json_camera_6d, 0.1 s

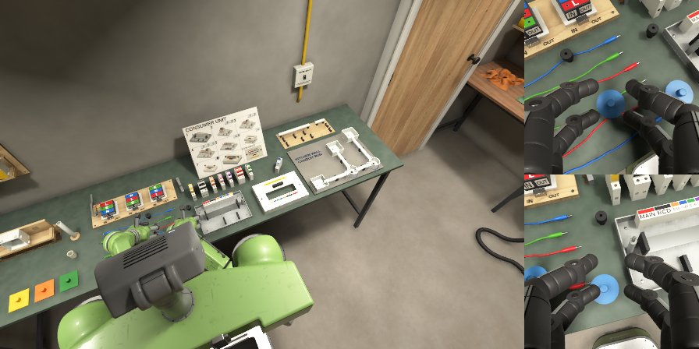R -332 216 1300, -11 -1 99, 98 -16 11, 26, tips 18 -21 147, 18 21 146, -18 21 146, -18 -21 147. L -500 243 1281, 8 -2 100, 99 9 -8, 26, tips 19 21 146, 18 -21 146, -18 -21 146, -18 21 147. Base. Camera 2161, -1 -60 -80
{"right": {"position": [-0.332, 0.216, 1.300], "rotation": [-0.154, -0.988, -0.025, 0.981, -0.156, 0.112], "gripper": 0.026, "thumb": [0.018, -0.021, 0.147], "index": [0.018, 0.021, 0.146], "middle": [-0.018, 0.021, 0.146], "ring": [-0.018, -0.021, 0.147]}, "left": {"position": [-0.500, 0.243, 1.281], "rotation": [0.089, -0.996, -0.029, 0.993, 0.091, -0.080], "gripper": 0.026, "thumb": [0.019, 0.021, 0.146], "index": [0.018, -0.021, 0.146], "middle": [-0.018, -0.021, 0.146], "ring": [-0.018, 0.021, 0.147]}, "base": [0.000, 0.000, 0.000]}

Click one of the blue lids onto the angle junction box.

{"right": {"position": [-0.333, 0.217, 1.300], "rotation": [-0.155, -0.988, -0.026, 0.981, -0.157, 0.111], "gripper": 0.026, "thumb": [0.018, -0.021, 0.147], "index": [0.018, 0.020, 0.147], "middle": [-0.018, 0.020, 0.146], "ring": [-0.018, -0.021, 0.147]}, "left": {"position": [-0.500, 0.243, 1.282], "rotation": [0.088, -0.996, -0.030, 0.993, 0.091, -0.081], "gripper": 0.026, "thumb": [0.019, 0.020, 0.146], "index": [0.018, -0.020, 0.146], "middle": [-0.018, -0.020, 0.146], "ring": [-0.018, 0.020, 0.146]}, "base": [0.000, 0.000, 0.000]}
